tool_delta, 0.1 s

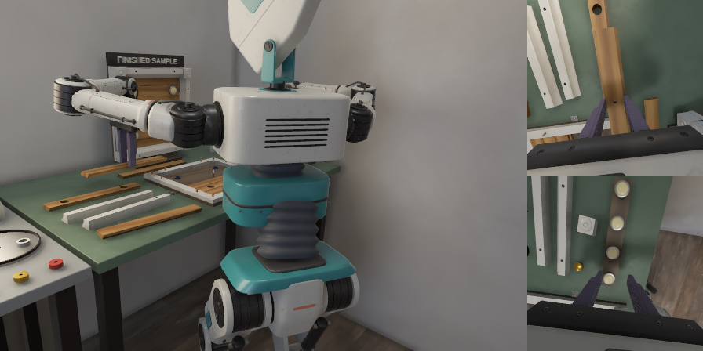R 120 378 1559, 0 100 0, 79 0 -62, 56. L -453 378 1276, -1 100 0, -79 -1 62, 41. Base. Camera 476, 2 30 95, 100 -6 0

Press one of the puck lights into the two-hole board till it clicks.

R538490518500501500500 L452474500500499500491 B500500500
